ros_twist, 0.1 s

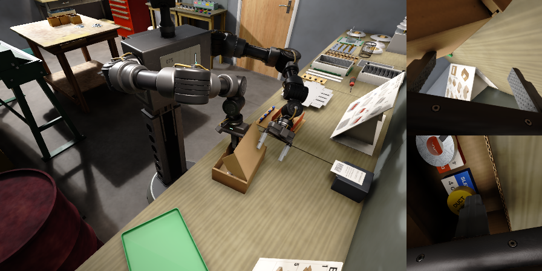R 446 23 102, 13 1 -99, -98 -16 -13, 0. L 581 91 108, 14 -79 -60, 77 47 -44, 100. Base. Camera 862 -542 776, -56 50 -66, 68 73 -1

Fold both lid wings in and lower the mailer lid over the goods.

right_twist: {linear: {x: 0.081, y: -0.128, z: 0.086}, angular: {x: 0.25, y: 0.11, z: 0.04}}
right_gripper: {position: 0.000}
left_twist: {linear: {x: -0.023, y: 0.018, z: -0.027}, angular: {x: 0.09, y: -0.55, z: -0.44}}
left_gripper: {position: 0.099}
cmd_vel: {linear: {x: 0.000, y: 0.000}, angular: {z: 0.00}}
